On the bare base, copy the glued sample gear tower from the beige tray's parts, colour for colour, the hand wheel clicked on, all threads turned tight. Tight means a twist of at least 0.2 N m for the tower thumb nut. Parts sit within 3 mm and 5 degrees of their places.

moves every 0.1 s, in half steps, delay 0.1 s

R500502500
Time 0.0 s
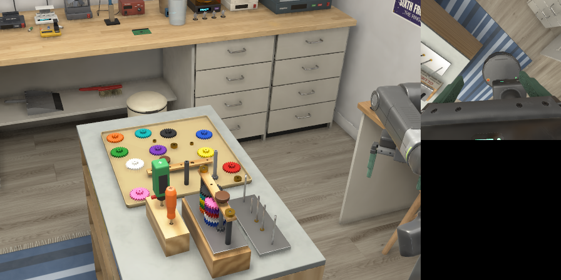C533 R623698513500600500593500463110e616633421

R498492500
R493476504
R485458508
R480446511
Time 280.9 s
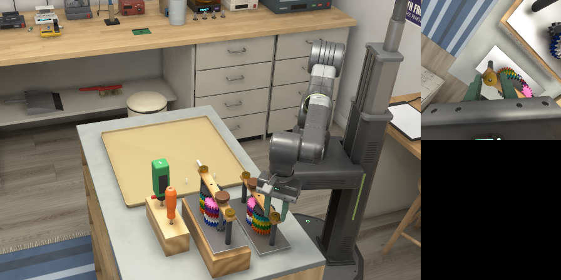C533 R553741524500600500405500530036e583657605

R498502500500398500500
R498502500500398500500
R498502500500398500500
R498502500500398500500
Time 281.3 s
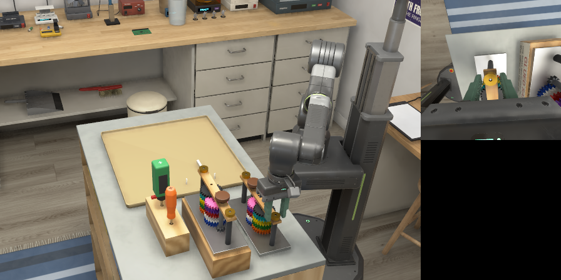C533 R554741524500600500411500454036e583657605

R498502500500398500500
R496502501500398500500
R496500501500398500500
R498500500500398500500
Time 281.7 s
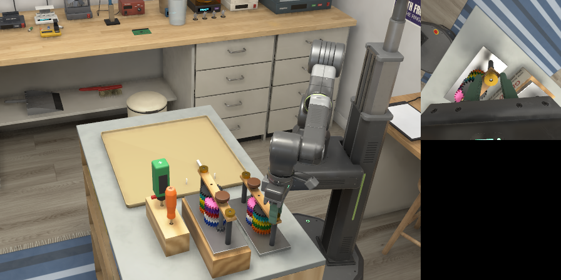C533 R554741524500600500469500405036e583657605

R498502499500400500500
R498502499500400500500
R498502500500400498500
R498502500500410498500
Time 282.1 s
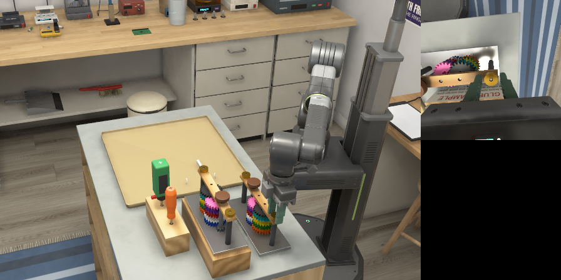C533 R554741524500600500544500410036e583658604

R496502501500428500500
R498502500500458500500
hold
hold
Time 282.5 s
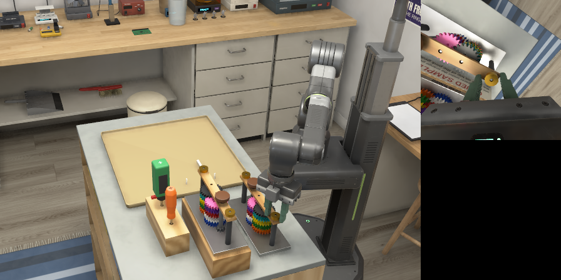C533 R554741524500600500584500445036e583658604

hold
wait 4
R499500502500500500464
hold
R498502500
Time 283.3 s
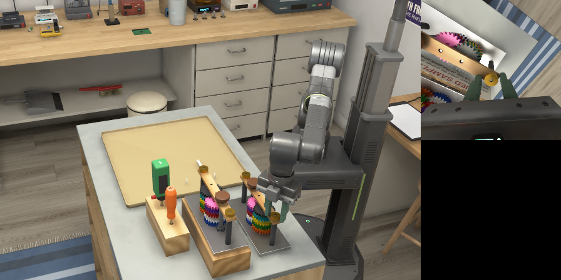C533 R554741524500600500584500446036e583657605

hold
hold
hold
R496502501500516500500
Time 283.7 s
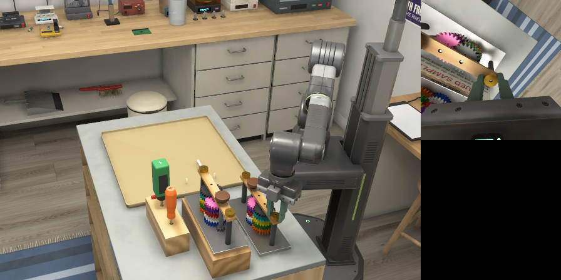C533 R554741524500600500584500446026e583657605

R496502501500546500500
R496502501500574500500
R496502501500592500500
R496500501500602500500
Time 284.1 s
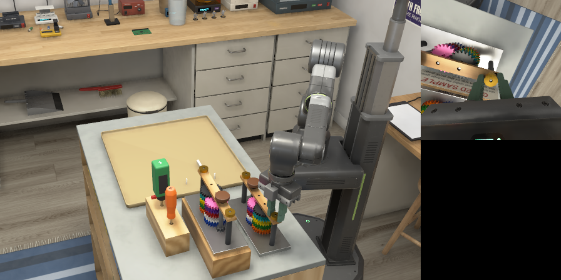C533 R554741524500600500563500422026e583657605

R496500501500606500500
R494500501500606500500
R494500501500604500500
R495500503500604500500
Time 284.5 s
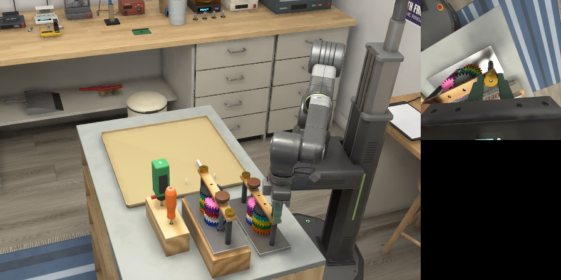C533 R554741524500600500489500401026e583657605

R495500503502606500500
R495500503502606500500
R495500503502606500500
R497500503502606500500
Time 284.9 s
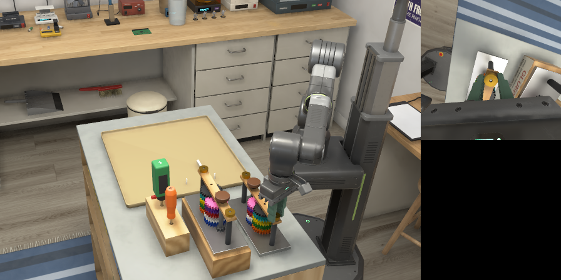C533 R554741524500600499421500438026e583657605

R497500505502604500500
R497500505502604500500
R497500505502606500500
R497500505502606500500
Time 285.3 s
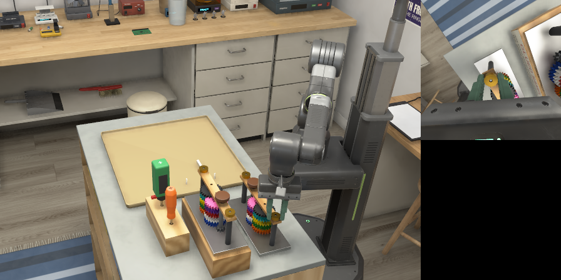C533 R554741524500600499401500513026e583657605

R497500505502604500500
R497500505502604500500
R499500504501606498500
R499500504501606498500
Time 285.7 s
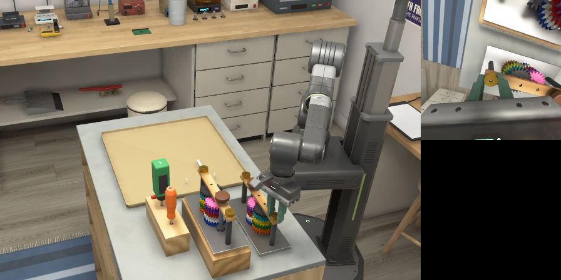C533 R554741524499600499440500580026e583657605

R499500504502604500500
R499500502502604500500
R499500502502606500500
R499500502500598500500
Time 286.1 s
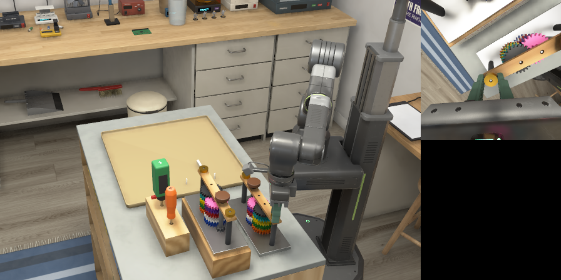C533 R554741524500600500516500599026e583657605

R499500502500584500500
R499500502500560500500
R498500500500528500500
hold
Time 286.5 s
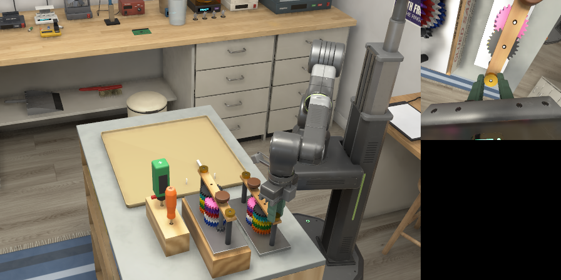C533 R554741524500600500570500571026e583657605

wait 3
R498498500
hold
hold
R498498500500520500500
R498498500500540500500
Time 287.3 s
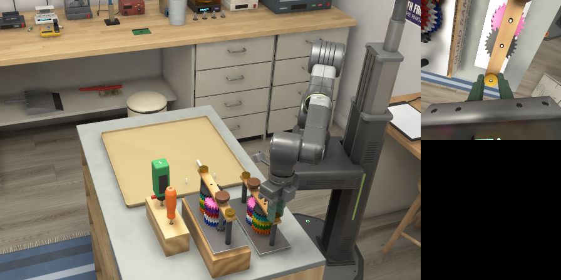C533 R554741524500600500574500567026e583657605

R498498500500548500500
R498498500500546500500
R498498500500530500500
hold
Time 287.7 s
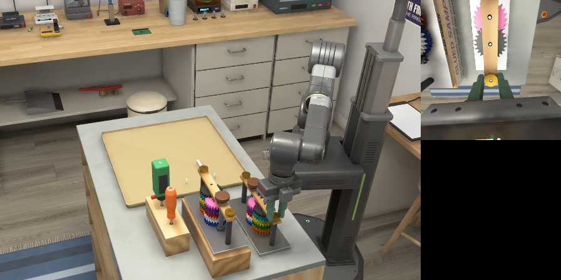C533 R554741524500600500591500541026e583657605

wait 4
R498496500
hold
hold
R498496500500522498500
R498496500500542498500
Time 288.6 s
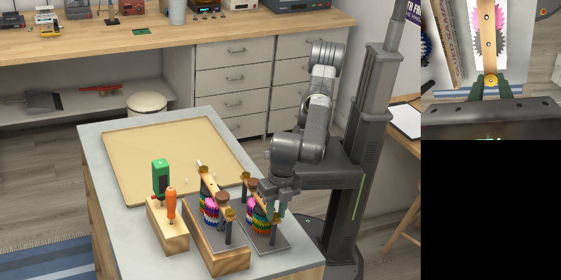C533 R554741524500600500592500539026e583657605

R496498501500548500500
R498498500500546500500
R498498500500528500500
hold
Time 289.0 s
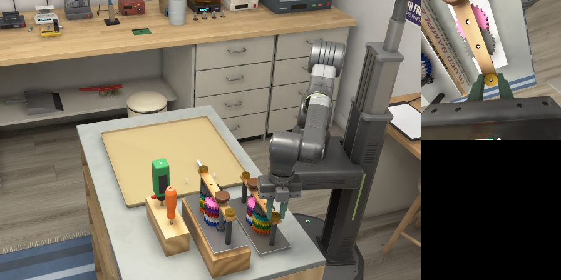C533 R554741524500600500600500507025e583657605

hold
R496500501500500500510
hold
hold
hold
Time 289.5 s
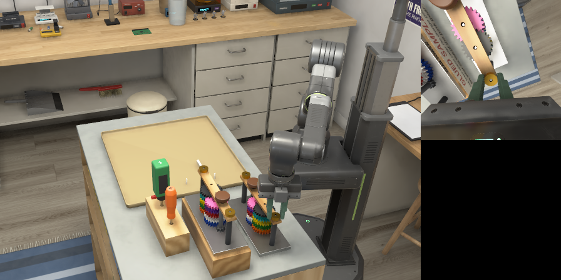C533 R554740524500600500600500502026e583657605

R498502500500498500500
R498502500500484500500
R498502500500468500500
R498502500500450500500
